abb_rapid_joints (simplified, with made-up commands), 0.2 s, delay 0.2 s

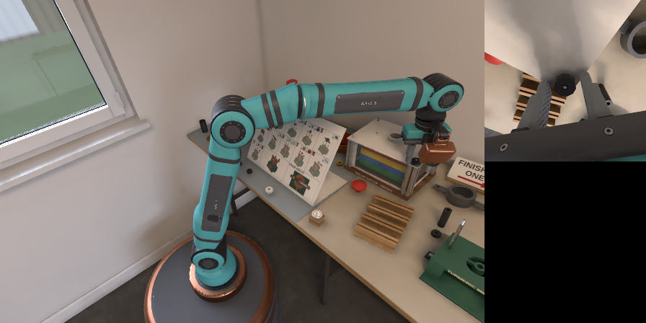R joints 29 15 81 0 85 101, 710 -366 171, 0 0 -100, 76 -65 0, 37. Base. Camera -32 -697 754, 33 73 -60, 85 -51 -15
MoveAbsJ [29.4,14.5,80.8,0.0,84.8,101.2], v10, fine, tool0;
g_MoveTo 36.8;
Set_base [0.0,0.0,0.0];

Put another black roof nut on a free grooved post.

MoveAbsJ [29.7,11.9,81.2,0.0,86.9,100.9], v150, fine, tool0;
Set_base [-0.1,-0.2,0.0];
